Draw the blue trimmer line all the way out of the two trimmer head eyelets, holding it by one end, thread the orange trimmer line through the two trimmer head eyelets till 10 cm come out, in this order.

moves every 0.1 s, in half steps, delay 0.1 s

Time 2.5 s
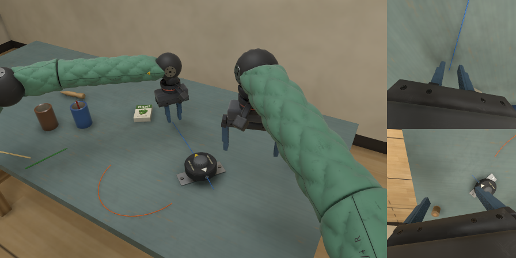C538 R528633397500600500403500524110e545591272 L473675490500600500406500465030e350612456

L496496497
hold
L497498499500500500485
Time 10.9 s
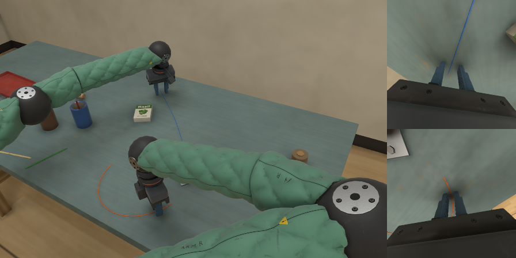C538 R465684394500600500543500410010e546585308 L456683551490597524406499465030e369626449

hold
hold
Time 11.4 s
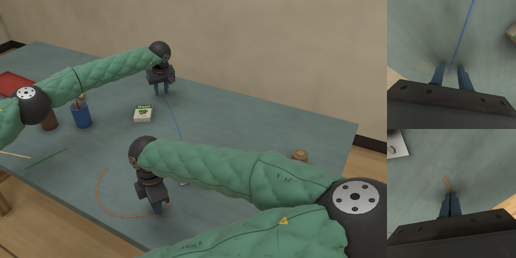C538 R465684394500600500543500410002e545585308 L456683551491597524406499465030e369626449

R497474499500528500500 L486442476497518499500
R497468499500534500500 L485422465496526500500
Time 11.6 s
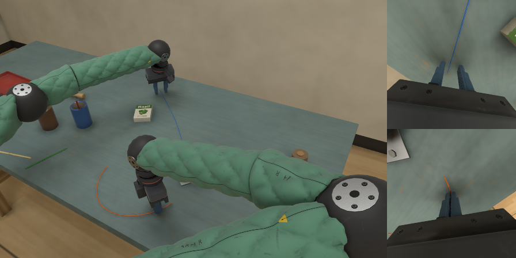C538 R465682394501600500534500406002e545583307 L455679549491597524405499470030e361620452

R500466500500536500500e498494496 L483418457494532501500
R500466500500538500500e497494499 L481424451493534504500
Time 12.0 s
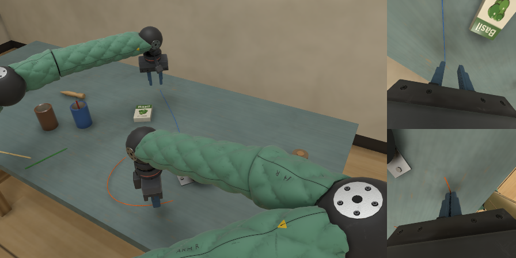C538 R465675394501600500508500400002e544581304 L451663540495598522400497493030e347608456

R498476501500536500500 L474474437492538502500e450480511
R498478501500536500500 L476484436492538502500
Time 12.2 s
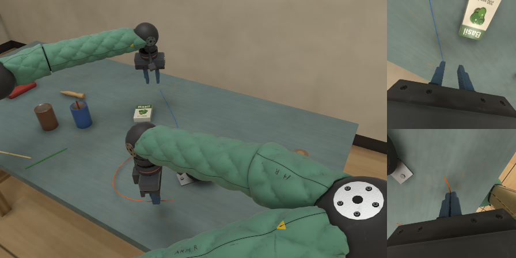C538 R465673394500600500494500400002e543579303 L449660533497598520400496507030e339604457

R498482501500536500500 L476492436492536502500
R500484500500536500500 L476492436492536502500
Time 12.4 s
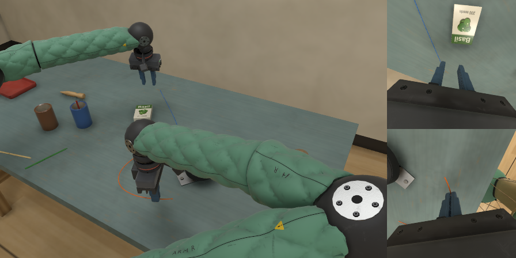C538 R465671395500600500480500402002e542578303 L447658527499598518402495521030e332603459

R500484500500538500500 L474492433492538502500
R498484501500536500500 L473492435493536504500
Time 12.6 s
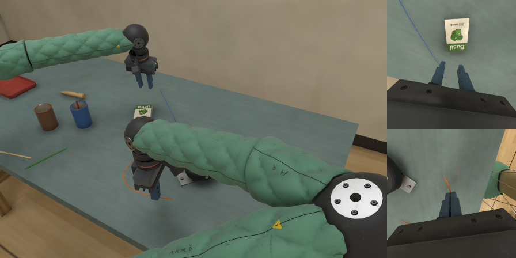C538 R465670395500600500470500405002e542577302 L445658521500599516405495531030e328602459

R498486501499536498500 L473492435491536504500
R498488501499536498500 L474492433490538503500
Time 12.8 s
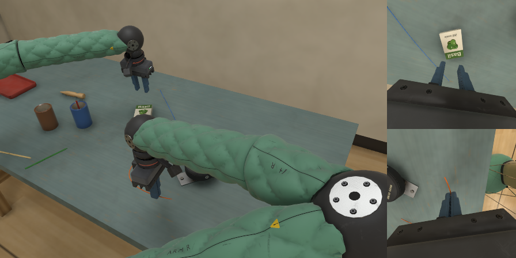C538 R465668395500600500454500411002e540574302 L441657513501599513412495547030e320601461

R498488501500536500500 L474492433492538502500
R499488503500536500500 L473492435492536502500e473504504
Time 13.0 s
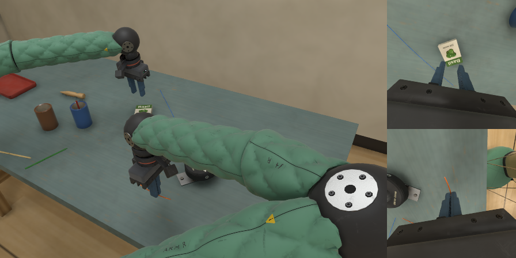C538 R465667395501600500442500418002e539572302 L438657506502600509419496559030e315601461

R501488506500536500500 L473492435493536504500
R500488513500538500500 L474492433493538504500
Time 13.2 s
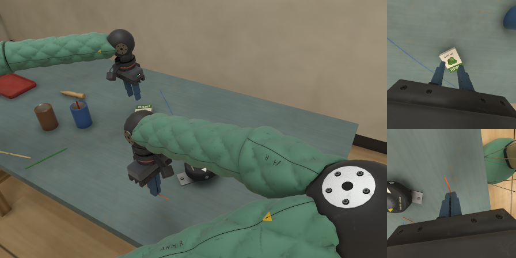C538 R465666396501600499432500427002e538570302 L436656499502600507428497569030e311600461

R501490524500536500500 L473494435492538502500
R503492538500536500500e484478541 L474492437492536502500
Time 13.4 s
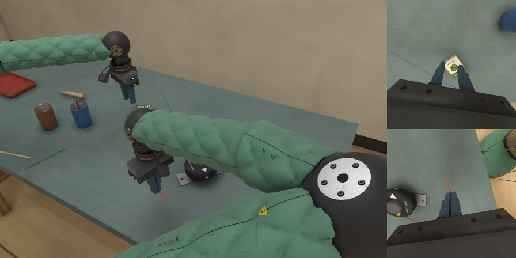C538 R466665398500600499422500437002e536567304 L433655492502600504439498579030e307601462

R507494559500532500500 L477494449493528504500
R510498580500526500500 L484494463495520503500
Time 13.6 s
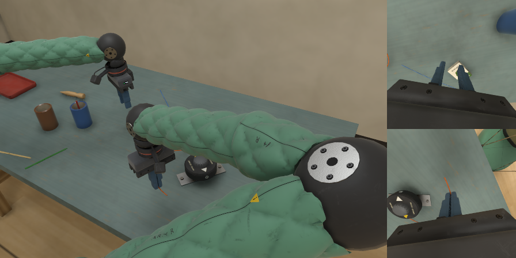C538 R466665403500600499415500448002e534564309 L430655486502600502449499586030e305601462

R511498595502522499500 L493496481
R511500601502522499500 L495498494498504501500
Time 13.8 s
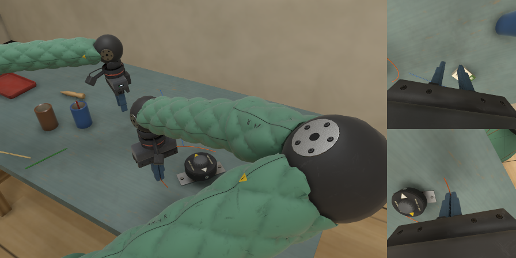C538 R468665412500600499410499456002e531560318 L429655483501600500455500589030e304601462

R513502605502522499500
R514504602503520501500
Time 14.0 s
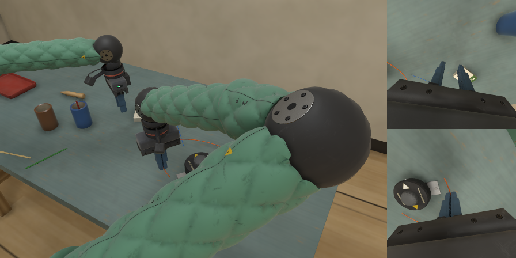C538 R469665424500600498407500464002e527558327 L429655482500600500456501590030e304602462

R516508597503516501500e490522589
R519512589502514499500e504544582
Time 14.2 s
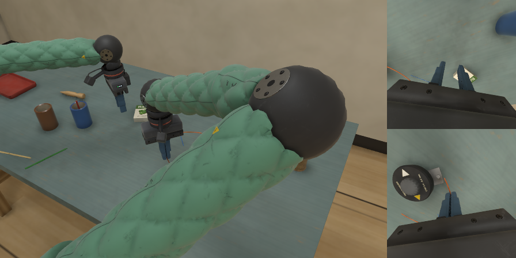C538 R471666435500600499404500470002e526559335 L429655482500600499456501590030e304601462

R523518580500510500500
R524522573502508499500
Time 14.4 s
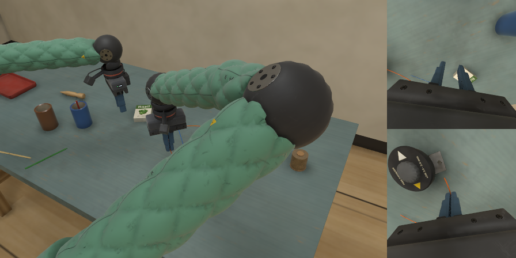C538 R474668444500600499403500475002e526562342 L429655482500600500455501590030e304601462

R527520556502508499500
R527518533 L496496497
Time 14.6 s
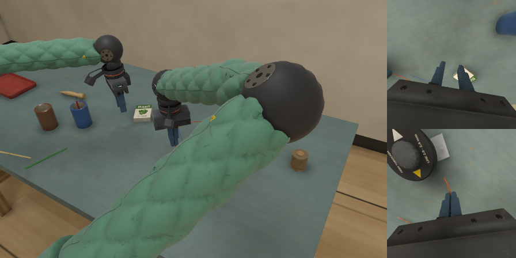C538 R476670450500600499403499477002e525563345 L429655482500600500456500590030e304601462

R533514513
R538514500
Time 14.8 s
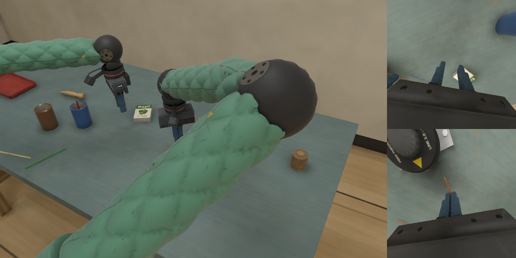C538 R480673455500600499402500479002e526565348 L429655482500600499455501590030e304601462

R535512494
R526508494
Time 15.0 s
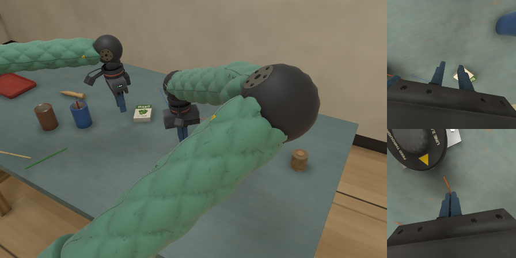C538 R483674455500600499402500479002e527566347 L429655482500600500455501590030e304601462

R512502497
hold
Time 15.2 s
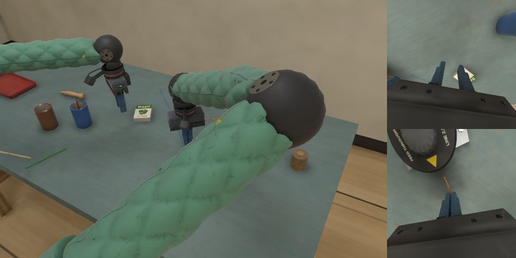C538 R487676454500600499402500479002e528568346 L429655482500600500455501590030e304601462

hold
hold
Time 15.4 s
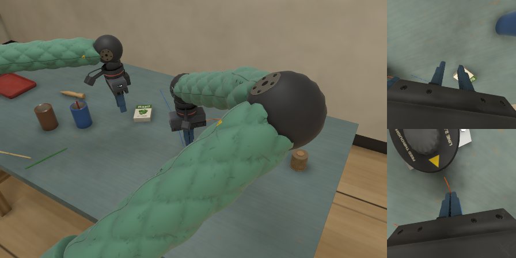C538 R487676454500600499402500479002e528568346 L429655482500600499455501590030e304601462

hold
hold
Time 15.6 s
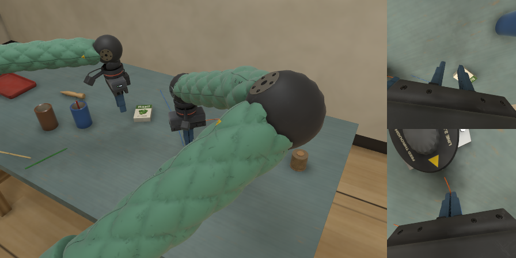C538 R487676454500600499402500479002e528568346 L429655482500600499455501590030e304601462

R499496498
L499496498
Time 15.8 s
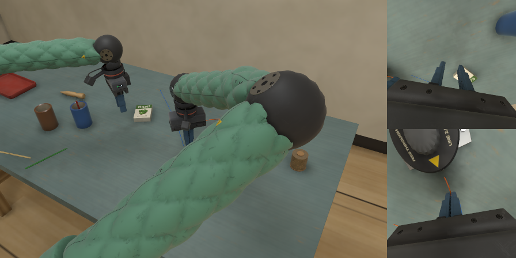C538 R487676454500600499402500479002e528568346 L429655482500600499455501590030e304601462

R499496498
hold
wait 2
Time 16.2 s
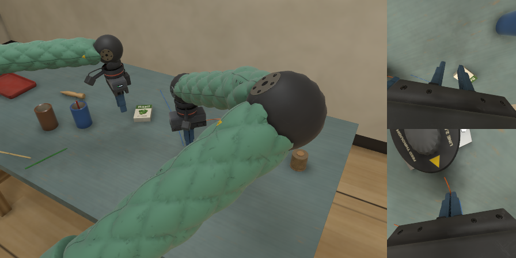C538 R487676454500600499402500479002e528568346 L429655482500600499455501590030e304601462

R499496494
R499496489502502499500
R500494487
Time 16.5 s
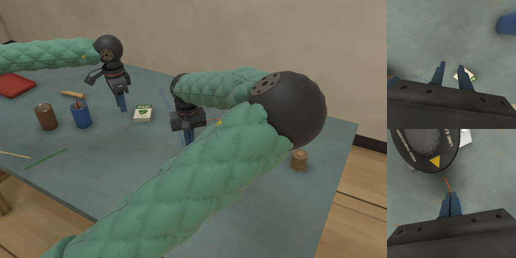C538 R488676454500600499402500479002e529568345 L429655482500600499455501590030e304601462

R502494486
R503496488
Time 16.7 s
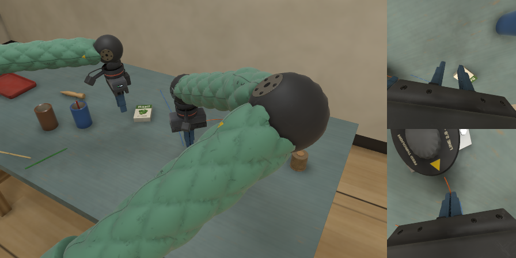C538 R488675452500600500402500480002e529568343 L429655482500600499455501590030e304601462

R503498488
R502498486
